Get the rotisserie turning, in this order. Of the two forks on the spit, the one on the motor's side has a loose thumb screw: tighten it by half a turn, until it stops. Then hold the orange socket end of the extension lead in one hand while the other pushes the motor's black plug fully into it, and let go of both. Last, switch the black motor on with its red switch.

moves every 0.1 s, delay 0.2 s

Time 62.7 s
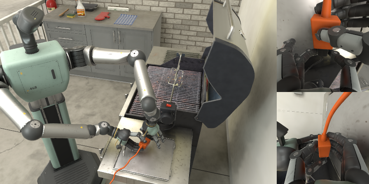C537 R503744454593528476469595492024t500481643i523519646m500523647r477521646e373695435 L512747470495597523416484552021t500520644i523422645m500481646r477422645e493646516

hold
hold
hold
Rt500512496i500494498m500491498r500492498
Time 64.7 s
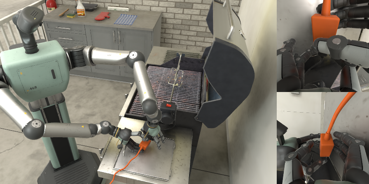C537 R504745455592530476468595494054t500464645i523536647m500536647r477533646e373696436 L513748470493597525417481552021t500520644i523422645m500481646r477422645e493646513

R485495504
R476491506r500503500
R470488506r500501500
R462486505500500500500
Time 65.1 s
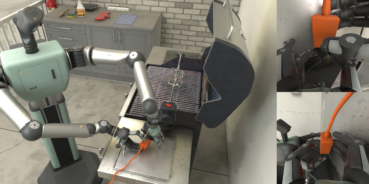C537 R501744456592530476468595495054t500464645i523535647m500535647r477534647e372695434 L513748470493597525417481552021t500520644i523422645m500481646r477422645e493646513

R454482503r500507500 L497501500500500497500
R451477500r500511500 L496502500499500495500
R457469499r500505500 L497503500499500495500
R463472500r500501500 L499504501500500495500
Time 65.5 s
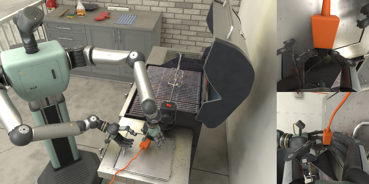C537 R485736458592530475468594495053t500464645i523535647m500535647r477534647e365692424 L513748470496597525416483552021t500520644i523422645m500481646r477422645e493646513

R471478500r500498500 L499504501500500495500
R481486499 L498504500499500495500
R491493499 L497504500499500495500
L498504501500500495500
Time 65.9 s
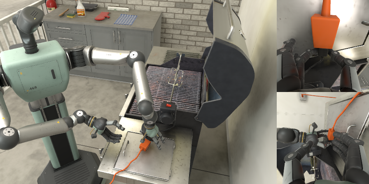C537 R471726457592530476468595495054t500464645i523535647m500535647r477536647e356684413 L513750470503597524415490552021t500520644i523422645m500481646r477422645e493646514

L498504501500500495500
R499500501 L498504500500500495500
L498504500500500495500
L498503500500500495500
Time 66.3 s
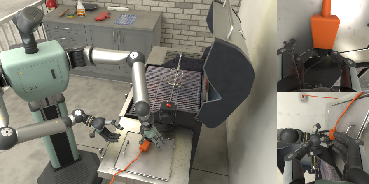C537 R470725457592530476468595495054t500464645i523535647m500535647r477535647e354683412 L512752470510596524414496551021t500520644i523422645m500481646r477422645e493647515

L498503500500499495500
L498503500499500496500
hold
L498500501500500499500
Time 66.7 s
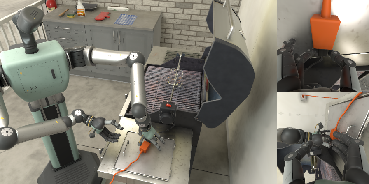C537 R470725457592530476468595495054t500464645i523535647m500535647r477535647e355683412 L512754470517595525414502551021t500520644i523422645m500481646r477422645e493647514

hold
hold
Lt500477490m500535481r500501500
Lt500488496m500518493
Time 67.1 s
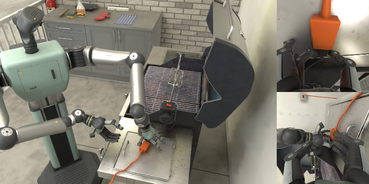C537 R470725457592530476468595495054t500464645i523535647m500535647r477535647e355683412 L512754470518595524414504551021t500520644i523422645m500481646r477422645e493647514

Lt500501500m500501500r500499500
Lm500499500r500499500
Lt500501500
Lt500501500
Lt500502500m500500499
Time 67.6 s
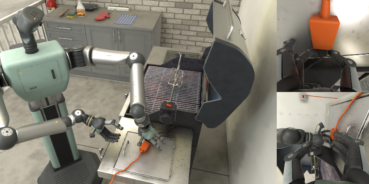C537 R470725457592530476468595495054t500464645i523535647m500535647r477535647e355683412 L512754470518595524414504551026t500522644i523422645m500478647r477421645e493647514

Lt500506500i500497499m500496499r500497498
Lt500510500i500488493m500490499r500487493
Lt500511500i500486492m500488500r500486492
Li500487492m500492501r500487491
Li500489492r500490493
Li500490493r500490492
